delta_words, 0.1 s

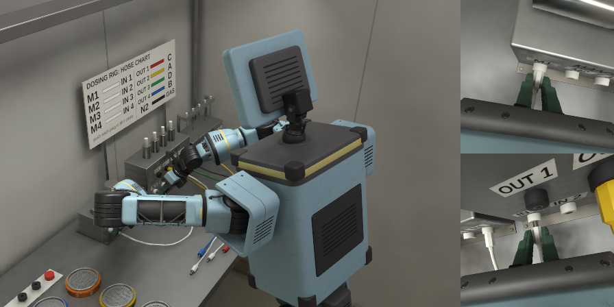R -217 1166 1629, -55 83 8, 45 22 86, 15. L -353 1169 1390, -43 88 22, 47 0 88, 15. Base. Camera 1218, 2 51 86, 100 -4 0

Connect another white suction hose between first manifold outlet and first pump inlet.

R left 7 away 4 tipaway 0 close 15 L left 17 away 9 tipaway 1 tipleft 1 close 15 B500500500
